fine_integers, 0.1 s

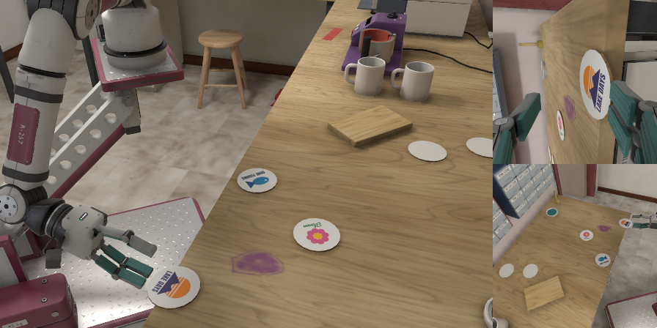R 123 -635 47, 74 -59 -32, -25 20 -95, 68. Camera 117 -1203 630, 27 77 -58, 94 -34 -2
12275,-63475,4690,-9551,19944,-14256,6806

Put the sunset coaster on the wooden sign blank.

10933,-62322,2825,-9307,19451,-14713,6807
